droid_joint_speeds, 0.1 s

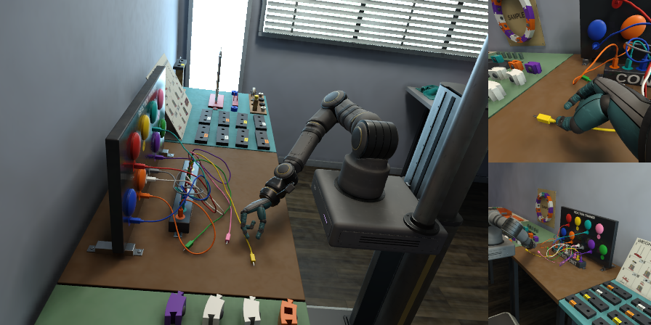R joints 86 86 49 136 -17 -6 -36, 366 101 45, -5 76 -64, 100 7 0, 8, tips 13 24 104, 13 54 105, 6 36 62. Torso joints 589. Base. Camera 488 941 734, -7 -88 -48, -99 2 12

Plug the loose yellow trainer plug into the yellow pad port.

[-0.28, 0.34, -0.21, -0.11, -0.10, -0.34, -0.10, 0.89, 0.000, 0.000, 0.000, 0.000, 0.000, 0.000, 0.000, 0.000, 0.000, -0.001, 0.000, 0.000, 0.00]
